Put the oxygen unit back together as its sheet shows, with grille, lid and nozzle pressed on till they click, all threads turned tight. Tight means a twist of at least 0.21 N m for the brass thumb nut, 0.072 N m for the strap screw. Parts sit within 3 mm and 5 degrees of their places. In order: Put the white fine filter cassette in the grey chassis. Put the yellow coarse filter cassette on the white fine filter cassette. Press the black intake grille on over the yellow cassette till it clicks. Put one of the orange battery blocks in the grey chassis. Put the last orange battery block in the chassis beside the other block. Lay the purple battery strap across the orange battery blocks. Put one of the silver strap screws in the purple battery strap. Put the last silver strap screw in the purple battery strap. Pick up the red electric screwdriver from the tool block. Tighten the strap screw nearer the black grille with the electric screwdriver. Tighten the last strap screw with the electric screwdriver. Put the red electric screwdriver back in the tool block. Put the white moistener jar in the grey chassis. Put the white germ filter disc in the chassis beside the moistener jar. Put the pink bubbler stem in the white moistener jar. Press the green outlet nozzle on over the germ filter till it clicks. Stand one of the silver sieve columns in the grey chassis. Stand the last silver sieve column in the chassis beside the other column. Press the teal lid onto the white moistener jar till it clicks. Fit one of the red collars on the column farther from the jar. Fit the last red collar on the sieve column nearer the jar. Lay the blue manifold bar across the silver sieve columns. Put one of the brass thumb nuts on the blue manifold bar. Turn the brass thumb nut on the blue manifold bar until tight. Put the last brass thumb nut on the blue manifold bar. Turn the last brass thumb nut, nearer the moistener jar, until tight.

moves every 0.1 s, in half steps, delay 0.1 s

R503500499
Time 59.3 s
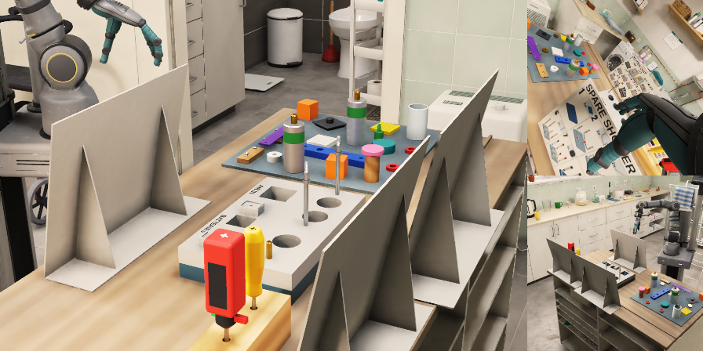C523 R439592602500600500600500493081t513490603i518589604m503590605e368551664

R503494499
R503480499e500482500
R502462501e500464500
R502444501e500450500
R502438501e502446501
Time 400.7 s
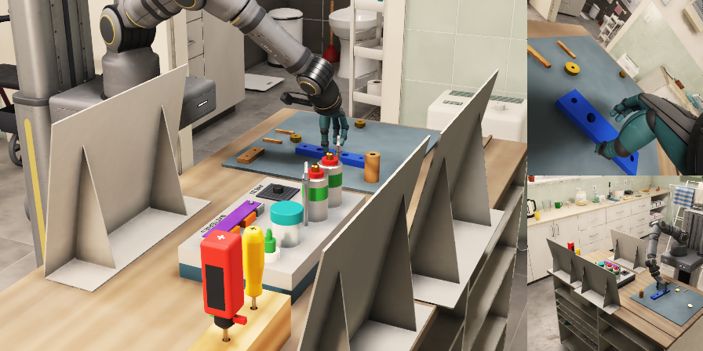C523 R536662675500600500552500585048t513509605i520569606m505570606e464566650

R500530500
R500520500
hold
hold
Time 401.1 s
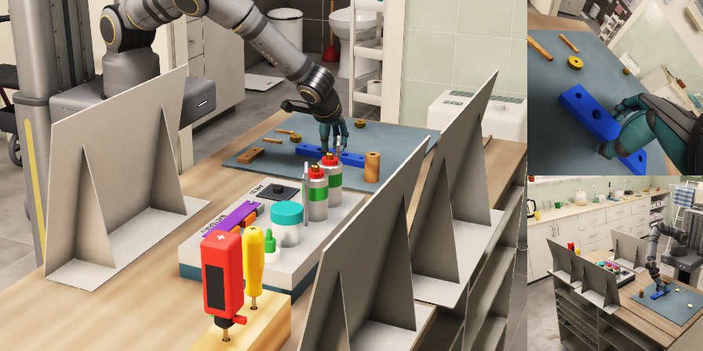C523 R536666675500600500552500585048t513509605i520569606m505570606e465569649

Rt500503500i500497500m500497500
Rt500505500i500495500m500495500
Rm500495500
Rt500505500i500494500m500494500
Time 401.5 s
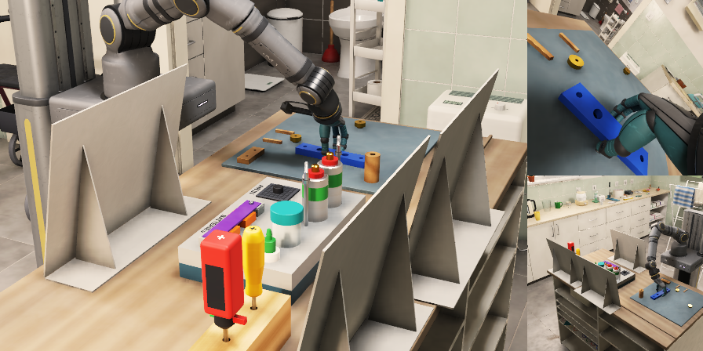C523 R536667675500600500552500585041t513512605i520566606m505566606e465570649

Rt500504500i500493500m500494500
Rt500505500i500493500m500494500
Rt500501499i500498499m500494499
Rt500507499i499496499m500497499
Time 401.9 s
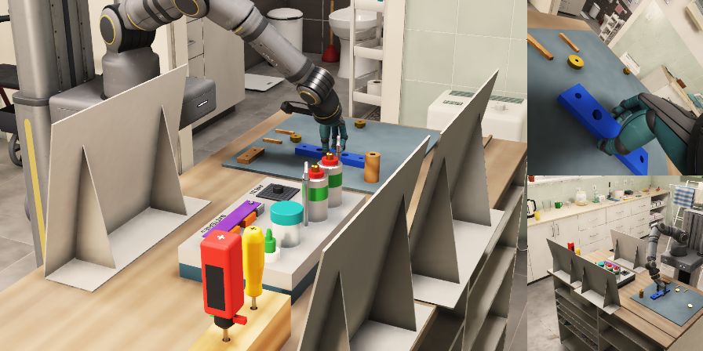C523 R536667675500600500552500585033t513514605i520560606m505560606e465570649

Rt501514497i499494498m500496498
Rt502520495i499491498m500494497
Rt502518496
Ri499490498m500492498
Rt501517496
hold
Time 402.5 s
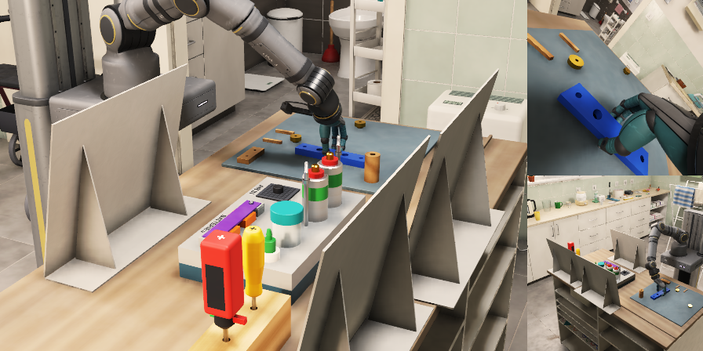C523 R536667675500600500552500585031t513517604i520560605m505560605e465570649

hold
R499474497500502500500
R495448492500506500500
R487418473500516500500
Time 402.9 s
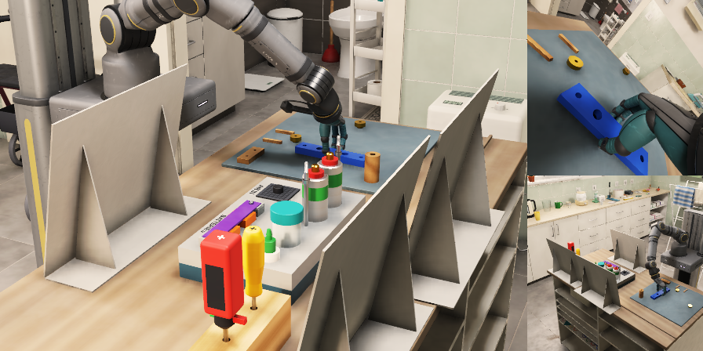C523 R536665675500600500553500585031t513517604i520560606m505560606e465569649

R477402455500528500500
R471398435500540500500
R469402424500546500500
R472410416499548502500
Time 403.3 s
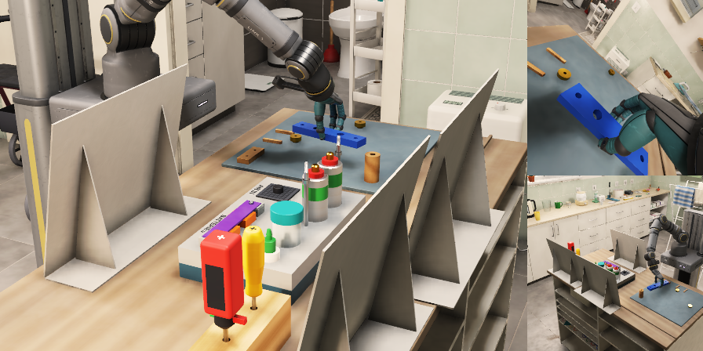C523 R533650668500600500566500575031t513517604i520560606m505560606e457558650

R474416411501548503500
R476422407501548503500
R478428401500550500500
R481434398500550500500
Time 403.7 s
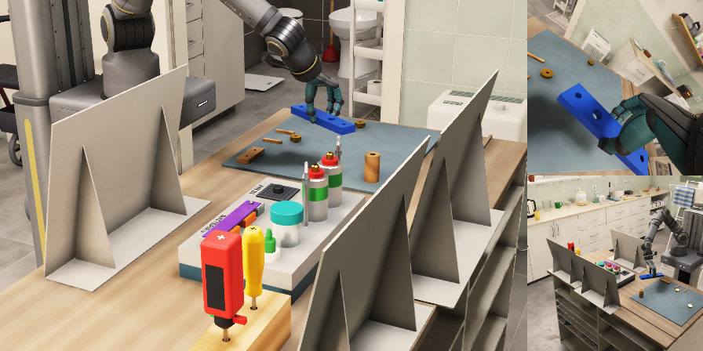C523 R529636654499600500584501555031t512517604i520560606m505560606e446548653

R485438395500550500500
R486442392500548500500
R489448391500548500500
R490452387499548502500
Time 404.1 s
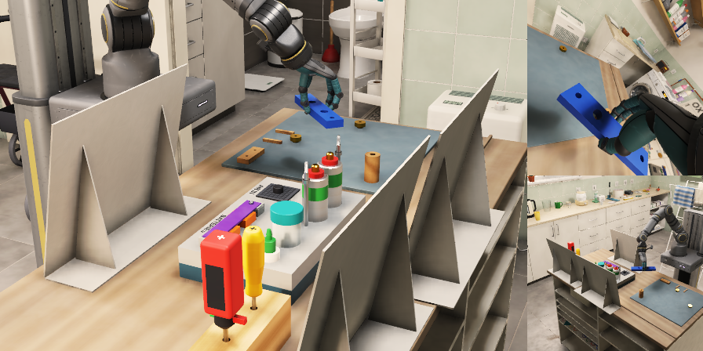C523 R526626636499600500596501529031t512517604i520560606m505560606e441543657

R493454384499550502500
R495458380499550502500
R496464376498550499500
R499470373498548499500
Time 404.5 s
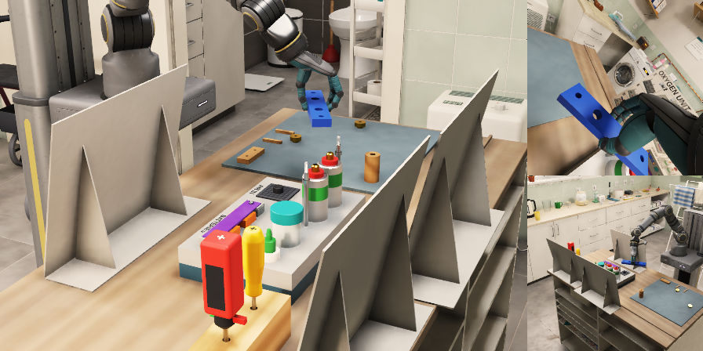C523 R525619618498600501600502502031t512517604i520560606m505560606e441543657

R501476370498548499500
R504482367500548500500
R507492365500548500500
R508506379499542502500
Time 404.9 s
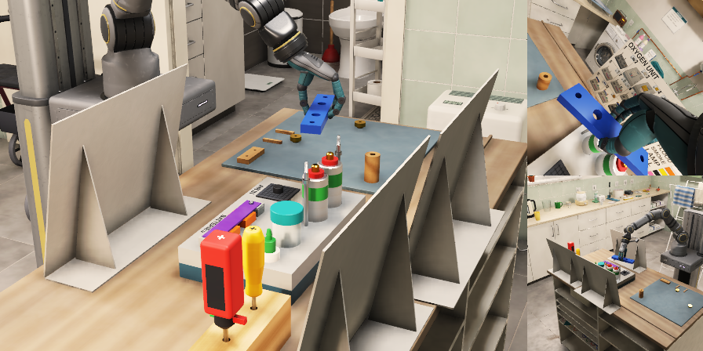C523 R525616596499600502597501475031t512517604i520560606m505560606e445547653

R509518398497534501500
R506526434497522501500
R503530465498512499500
R503526486498506499500t503517496m500492497
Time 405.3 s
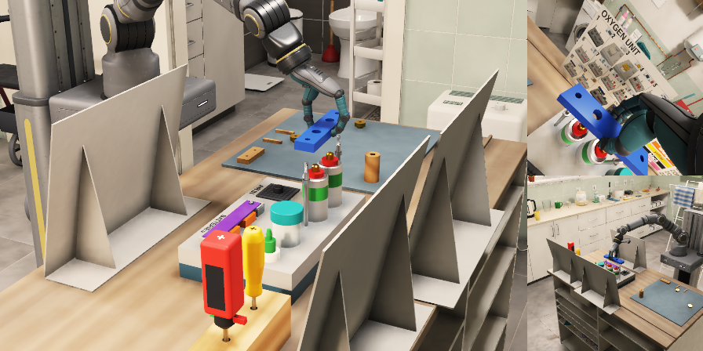C523 R526618581498600502591502458031t512517604i520560606m505560606e451557647

R501518496
R501510498
R500504500
hold
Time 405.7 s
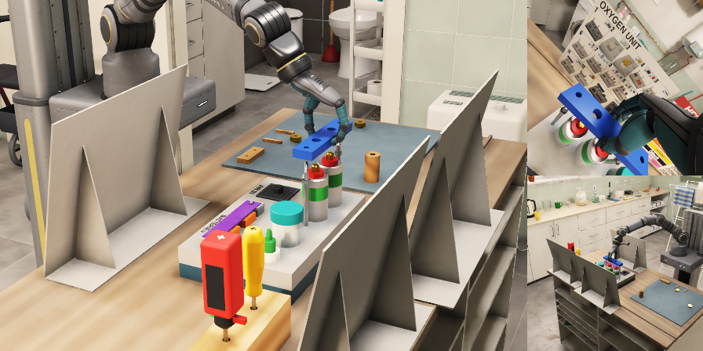C523 R527621580499600501590502456031t514516604i520560606m506560605e452558646

hold
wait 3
Rt500517496
hold
hold
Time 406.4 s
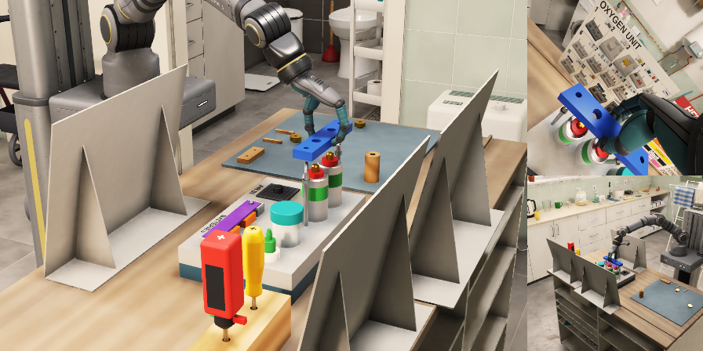C523 R527622580499600501590502456031t513516604i520560606m506560605e452558646

R500502500501498498500
R499506502501496498500
R497510501501496496500
R497510501
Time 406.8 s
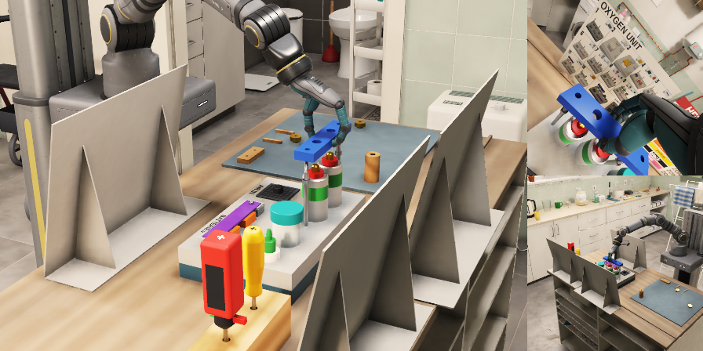C523 R527622580499600501590501457031t513516604i520560606m506560605e452559646

R498510499
R500508500
R500508500
R500508500
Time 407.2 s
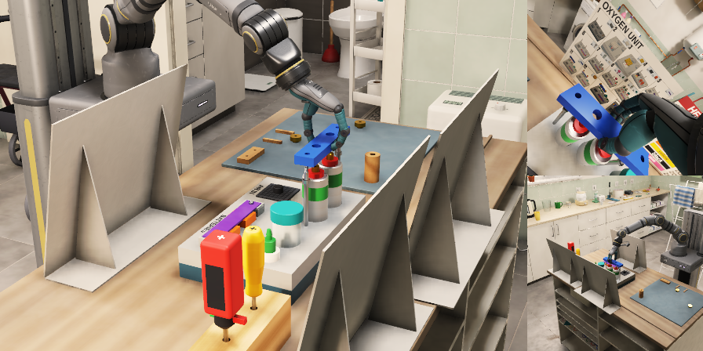C523 R526624580500600502591500458031t513516604i520560606m506560605e451559645

R500506500
hold
hold
hold
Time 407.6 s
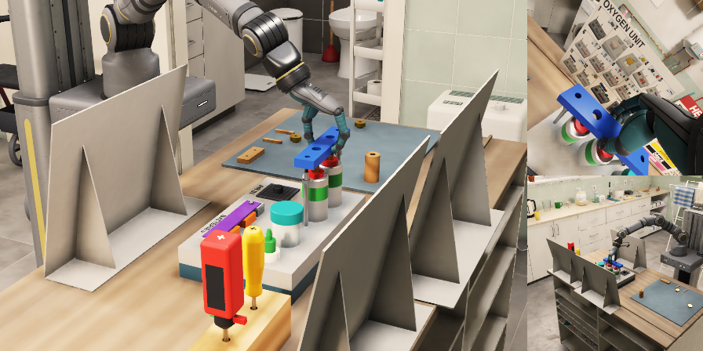C523 R526625580500600502591500458031t513516604i520560606m506560605e451559645

hold
R500506500
R500516500
R500524500
R500526500
R500526500
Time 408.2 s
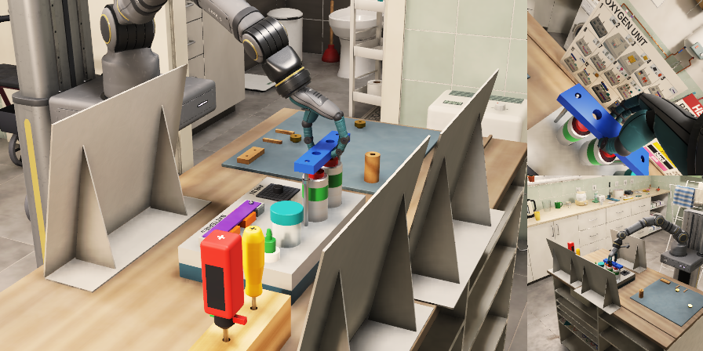C523 R527628580500600502591500458031t513516604i520560606m506560605e451560644

R500524500
R500518500
R500510500
hold
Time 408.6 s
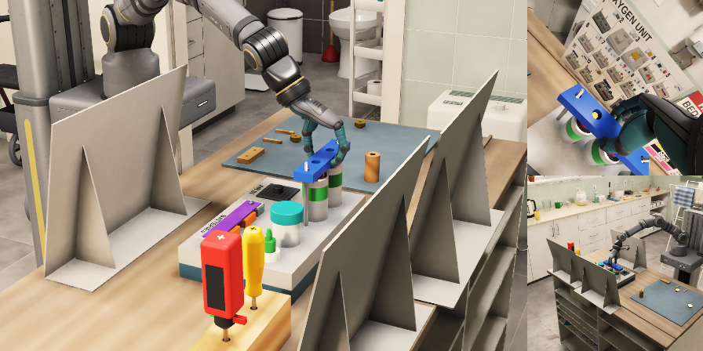C523 R527632580500600502591500458031t513516604i520560606m506560605e452561643

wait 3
Rt501513498i500493499m499494499
Rt500504500i500498500m500498500
Rt500499500i500501500m500501500
Rt500499500
Rt500499500i500502500m500502500
Rt500498500i500503500m500502500
Rt500496500i500504500m500504500
hold
